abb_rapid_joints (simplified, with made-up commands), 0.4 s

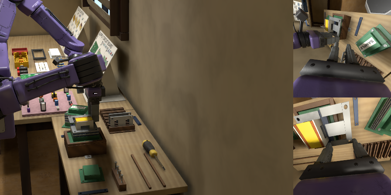R joints 107 5 73 91 -47 -89 108, 430 74 881, 0 0 -100, 1 100 0, 63. L joints 163 35 -11 120 41 -65 -18, 406 224 944, -2 -78 -63, 1 63 -78, 24. Torso joints 676. Base. Camera 120 -1618 1591, 28 90 -35, 96 -29 2
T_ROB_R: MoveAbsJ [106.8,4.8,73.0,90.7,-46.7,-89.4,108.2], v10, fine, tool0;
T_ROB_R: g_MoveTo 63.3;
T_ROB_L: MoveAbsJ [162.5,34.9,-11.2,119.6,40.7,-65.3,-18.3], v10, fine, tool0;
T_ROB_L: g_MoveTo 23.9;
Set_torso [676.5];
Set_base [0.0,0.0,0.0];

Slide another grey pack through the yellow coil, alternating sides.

T_ROB_R: MoveAbsJ [106.8,4.8,73.1,90.5,-46.4,-89.6,108.0], v10, fine, tool0;
T_ROB_R: g_MoveTo 53.3;
T_ROB_L: MoveAbsJ [167.9,2.6,-4.2,119.9,32.9,-59.1,-1.0], v400, fine, tool0;
